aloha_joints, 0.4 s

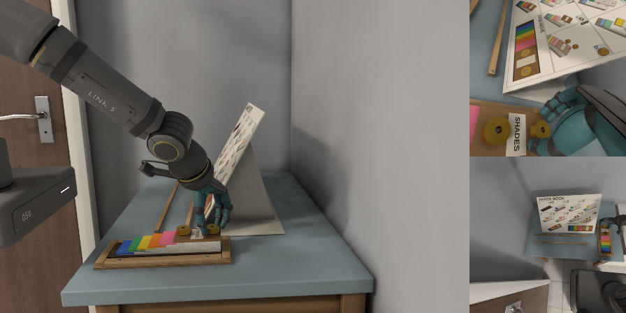R joints 55 55 50 104 -10 23 -67, 507 -10 834, 0 -1 -100, 63 78 -1, 33, tips 12 16 104, 20 63 106, 6 62 106. Torso joints 558. Base. Camera 533 -649 1101, 3 98 -20, 100 -4 -3
[0.962, 0.966, 0.876, 1.815, -0.181, 0.396, -1.166, 0.41, 0.012, 0.016, 0.104, 0.020, 0.063, 0.106, 0.006, 0.062, 0.106, 0.558, 0.000, 0.000, 0.000]

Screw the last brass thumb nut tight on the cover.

[0.769, 1.298, 0.998, 1.225, -0.405, 1.276, -1.872, 0.41, 0.012, 0.017, 0.104, 0.020, 0.062, 0.105, 0.006, 0.063, 0.106, 0.558, 0.000, 0.000, 0.000]
